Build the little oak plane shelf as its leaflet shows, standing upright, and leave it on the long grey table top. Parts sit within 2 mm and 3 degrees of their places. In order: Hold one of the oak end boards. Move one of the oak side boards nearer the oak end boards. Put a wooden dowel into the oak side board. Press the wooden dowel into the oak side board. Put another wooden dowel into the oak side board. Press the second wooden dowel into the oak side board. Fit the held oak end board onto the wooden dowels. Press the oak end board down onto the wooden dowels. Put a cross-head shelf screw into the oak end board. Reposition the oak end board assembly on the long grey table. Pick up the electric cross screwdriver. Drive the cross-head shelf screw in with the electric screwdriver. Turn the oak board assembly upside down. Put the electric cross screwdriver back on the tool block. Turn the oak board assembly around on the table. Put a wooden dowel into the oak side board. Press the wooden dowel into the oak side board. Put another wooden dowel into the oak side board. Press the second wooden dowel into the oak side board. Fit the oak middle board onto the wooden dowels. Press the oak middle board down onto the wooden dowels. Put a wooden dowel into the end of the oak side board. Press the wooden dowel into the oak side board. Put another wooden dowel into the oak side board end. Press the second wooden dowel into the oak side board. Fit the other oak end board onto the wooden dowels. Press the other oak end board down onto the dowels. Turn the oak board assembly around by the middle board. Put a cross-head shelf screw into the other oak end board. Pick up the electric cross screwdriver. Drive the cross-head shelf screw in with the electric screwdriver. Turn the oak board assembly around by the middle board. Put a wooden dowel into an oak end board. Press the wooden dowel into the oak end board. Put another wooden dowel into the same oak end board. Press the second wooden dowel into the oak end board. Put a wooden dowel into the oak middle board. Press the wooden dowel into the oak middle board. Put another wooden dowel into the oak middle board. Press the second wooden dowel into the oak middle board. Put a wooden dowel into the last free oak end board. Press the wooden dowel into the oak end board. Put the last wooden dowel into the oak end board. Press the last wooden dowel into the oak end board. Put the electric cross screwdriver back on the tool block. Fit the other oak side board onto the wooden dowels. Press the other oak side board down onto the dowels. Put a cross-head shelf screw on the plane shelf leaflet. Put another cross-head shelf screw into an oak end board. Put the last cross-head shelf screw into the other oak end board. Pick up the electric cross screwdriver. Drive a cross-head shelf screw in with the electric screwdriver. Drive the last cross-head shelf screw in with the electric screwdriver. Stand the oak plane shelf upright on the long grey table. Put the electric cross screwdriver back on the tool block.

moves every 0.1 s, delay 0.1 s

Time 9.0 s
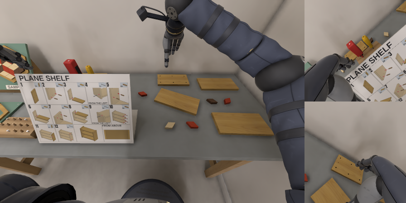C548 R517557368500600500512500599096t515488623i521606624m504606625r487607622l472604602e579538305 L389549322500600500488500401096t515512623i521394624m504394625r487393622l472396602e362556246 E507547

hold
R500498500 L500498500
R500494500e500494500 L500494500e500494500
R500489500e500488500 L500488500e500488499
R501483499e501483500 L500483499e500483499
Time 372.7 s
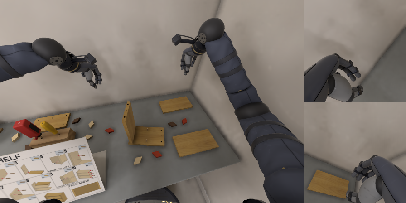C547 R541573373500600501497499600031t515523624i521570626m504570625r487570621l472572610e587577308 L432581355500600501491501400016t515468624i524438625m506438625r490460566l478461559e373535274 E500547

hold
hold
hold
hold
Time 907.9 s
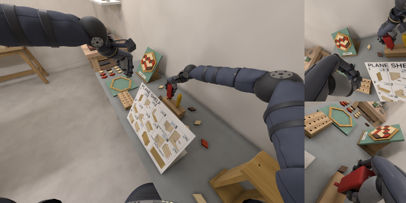C547 R532624390502600500445501584035t514523624i525572625m506574625r488561620l472568609e589550309 L472571357500600500466500406000t515456624i524448625m506448625r490460563l479460557e399508287 E500547

Rr500506502
R500500499
Rr500502500
Rt510555468r500495498
Rr501493498
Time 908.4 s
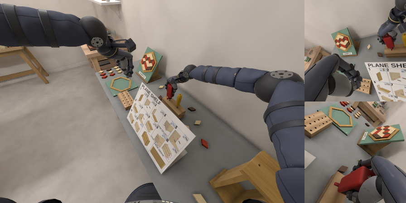C547 R532624390502600500445501584035t514523624i525572625m505574625r488566622l472568609e589550309 L472571357500600500466500406000t515456624i524448625m506448625r490460563l479460557e399508287 E500547

hold
R500497499t511555467i495464485r500502501
R499485499r500506502
R499471500
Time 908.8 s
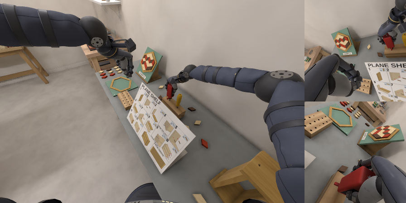C547 R532624390502600500445502584035t515523624i524572626m505574625r488562621l472568609e589550309 L472571357500600500466500406000t515456624i524448625m506448625r490460563l479460557e399508287 E500547

R500462500
R500460499t507553469i499462484
R500460499e502479496
R500459499
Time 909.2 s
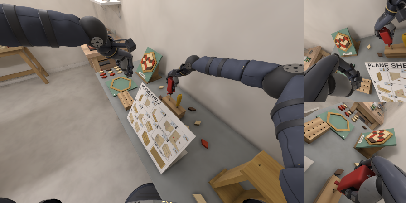C547 R532610390502600500445501584035t518524624i521574626m504574625r488563621l472568609e591544308 L472571357500600500466500406000t515456624i524448625m506448625r490460563l479460557e399508287 E500547

R500453500
R500446500
R501444497500502500500t505553469e499474494
R502444494500504500500e499471492
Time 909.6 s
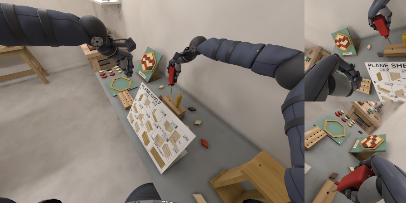C547 R532590390502600500445501584035t519524624i521574626m504574625r488563621l472568609e592534306 L472570357500600500466500406000t515456624i524448625m506448625r490460563l479460557e399507287 E500547

R504446489500509500500e503470487
R507449484500514501500e507469483
R510454480500517501500e508469481
R511458478500518500500e507470480
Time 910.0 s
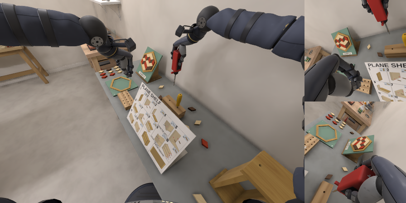C547 R534567386501600500457501590035t518524624i521574626m504574625r488564622l472568609e593521300 L472570357500600500466500406000t515456624i524448625m506448625r490460563l479460557e399507287 E500547

R510460477500518500500e505472480
R510461478500518500500t504553469e503474480
R508465481500517500500e500478483
R507471485500514500500e499483487
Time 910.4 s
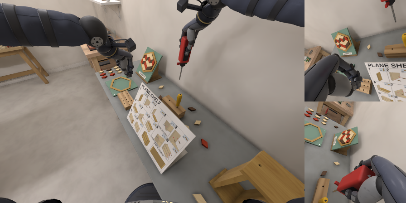C547 R539549376500600500484500599035t517524624i521574626m504574626r488564622l472568609e596509291 L472570357500600500466500406000t515456624i524448625m506448625r490460563l479460557e399507287 E500547

R504484491500507500500r500501500e499490492
R501494497
hold
hold
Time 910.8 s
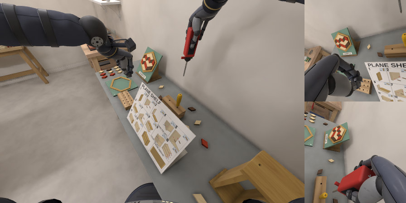C547 R541541372500600500497500600035t516524623i521574626m504574626r487564622l472568609e596504288 L472570357500600500466500406000t515456624i524448625m506448625r490460563l479460557e399507288 E500547

hold
R500499499500500500500 B500500495
B500500486
B500500476
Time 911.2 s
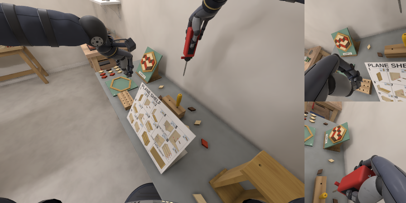C547 R541542372500600500496500600035t516524623i521574626m504574626r487564621l472568609e596504288 L472570357500600500466500406000t515456624i524448625m506448625r490460563l479460557e399507287 E500547

B500500467
R503499499 L503499499 B500500458
B500500449
B500500442
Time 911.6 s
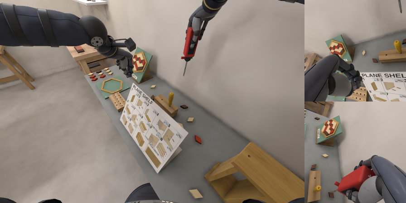C547 R541542372500600500496500600035t516524623i521574626m504574626r487564621l472568609e596504287 L472570357500600500466500406000t515456624i524448625m506448625r490460563l479460557e399507287 E500547

R501498499 L501500499 B500500437
B500500432
B500500427
B500500423
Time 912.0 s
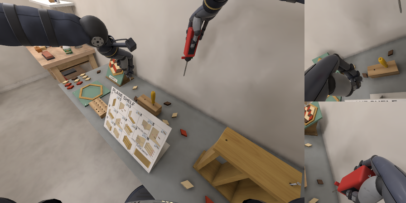C547 R541542372500600500496500600035t516524623i521574626m504574626r487564621l472568609e596504287 L472570357500600500466500406000t515456624i524448625m506448625r490460563l479460557e399507287 E500547

L501499499 B500500421
R501498498500501500500 B500500420
B500500421
Rt506553470m501477491r501500500 B500500423
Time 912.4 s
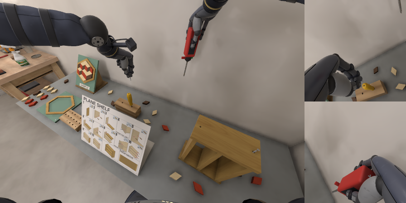C547 R541542372500600500497500600035t516524623i521574626m504574626r487564621l472568609e596504287 L472570357500600500466500406000t515456624i524448625m506448625r490460563l479460557e399507287 E500547

B500500426
B500500430
B500500435
B500500441
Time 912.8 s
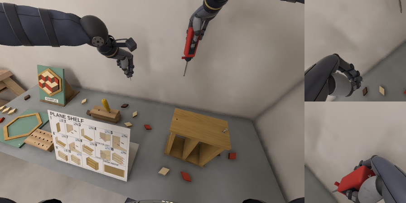C547 R541542372500600500497500600035t515524623i521573626m505574626r488564621l472568609e596504287 L472570357500600500466500406000t515456624i524448625m506448625r490460563l479460557e399507287 E500547

B500500448
R498499499 B500500456
L498500499 B500500465
B500500474
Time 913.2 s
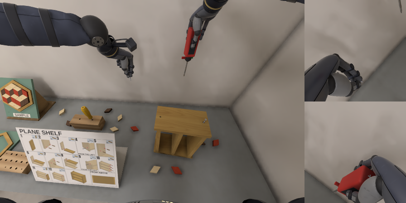C547 R541542372500600500497500600035t515524623i521573626m505574626r488564621l472568609e595504287 L472570357500600500466500406000t515456624i524448625m506448625r490460563l479460557e399507288 E500547

R498498500 B500500483
R497498500500499500500 L497499499 B499500492
B493500493
B480500485
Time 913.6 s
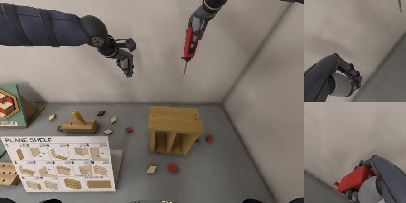C547 R541542372500600500497500600035t515524623i521573626m505574626r488564621l472568609e595504288 L472570357500600500466500406000t515456624i524448625m506448625r490460563l479460557e399507287 E500547

B465501472
R503495491 L503496492 B454502461
R505493487 L505495489 B447502455
R504494488 B444502455
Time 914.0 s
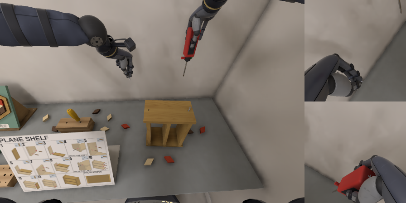C548 R541543371500600499496501600035t515524623i521573626m505574626r488564621l472568609e596504284 L472571356500600499466499406000t515456624i524448625m506448625r490460563l479460557e399507283 E500547

B446502457
B454502463
B466501473
R497504509 B481500486
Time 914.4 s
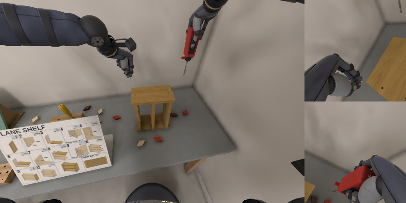C547 R541541372500600501496499600035t515524623i521573626m505574626r488564621l472568609e595504290 L472569358500600501466501406000t515456624i524448625m506448625r490460563l479460557e399508290 E500547

R498502506 L498502505
hold
hold
hold
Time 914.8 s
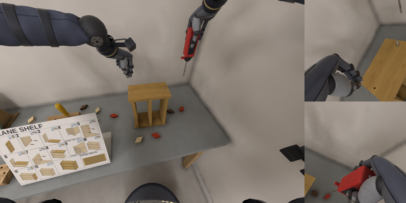C547 R541542372500600500496500600035t515524623i521573626m505574626r488564621l472568609e595504288 L472570357500600500466500406000t515456624i524448625m506448625r490460563l479460557e399508287 E500547

hold
L501499497
hold
Rt507553471m499476490
